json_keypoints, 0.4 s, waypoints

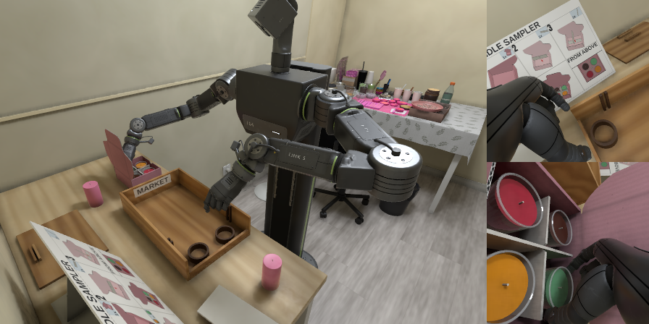R 418 -541 51, 32 -28 -91, 66 75 -1, 34, tips 13 7 105, 13 70 105, 5 38 52, -8 36 47, -18 35 43. L 435 84 211, -2 -30 -95, -100 6 0, 34, tips 13 -7 104, 13 -71 105, 5 -36 62, -8 -34 55, -18 -33 50. Base. Camera 815 512 682, -65 -57 -51, -67 75 1
{"right": {"points": [380.3, -507.5, 159.6, 400.3, -561.9, 51.0, 436.0, -520.9, 50.7], "thumb": [12.9, 6.8, 104.5], "index": [13.2, 69.6, 105.4], "middle": [5.1, 38.1, 52.2], "ring": [-8.3, 35.6, 47.0], "little": [-18.3, 35.3, 42.7]}, "left": {"points": [437.3, 120.0, 325.0, 408.5, 85.3, 210.6, 462.5, 81.9, 210.8], "thumb": [12.6, -7.1, 104.4], "index": [13.0, -71.3, 105.2], "middle": [5.0, -36.1, 61.9], "ring": [-8.2, -33.5, 55.3], "little": [-17.9, -32.5, 49.9]}, "base": [0.0, 0.0, 0.000]}

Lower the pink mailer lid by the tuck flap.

{"right": {"points": [367.4, -495.6, 219.7, 390.1, -545.0, 109.3, 426.7, -504.6, 112.3], "thumb": [12.8, 7.2, 104.5], "index": [13.5, 70.3, 105.5], "middle": [5.1, 37.1, 56.2], "ring": [-8.3, 33.6, 49.0], "little": [-18.3, 34.3, 43.7]}, "left": {"points": [437.3, 120.2, 325.0, 408.5, 85.5, 210.6, 462.4, 82.0, 210.8], "thumb": [12.8, -6.9, 104.4], "index": [13.0, -71.4, 105.1], "middle": [5.0, -36.3, 61.2], "ring": [-8.2, -34.0, 55.1], "little": [-17.4, -32.5, 49.3]}, "base": [0.0, -0.1, 0.000]}
